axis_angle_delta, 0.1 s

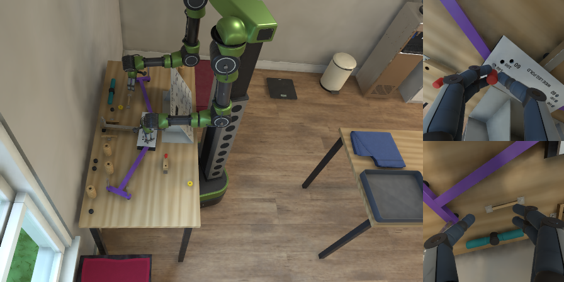R 380 -314 917, 2 5 -100, 40 91 6, 62, tips 0 -40 146, 12 39 147, -12 39 147. L 373 86 898, 0 4 -100, 21 -98 -4, 8, tips 0 14 145, 12 -11 146, -12 -11 146. Base. Camera 579 1161 2446, -29 -51 -81, -94 31 15

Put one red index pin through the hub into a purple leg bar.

right position: 0.0 0.0 0.0; gripper: 6.3; thumb: 0.0 0.0 0.0; index: 0.0 0.0 0.0; middle: 0.0 0.0 0.0
left position: 0.0 0.0 -0.7; gripper: 0.0; thumb: 0.0 -0.7 -0.3; index: 0.0 0.6 -0.2; middle: 0.0 0.6 -0.2
base: 0.0 0.0 0.0
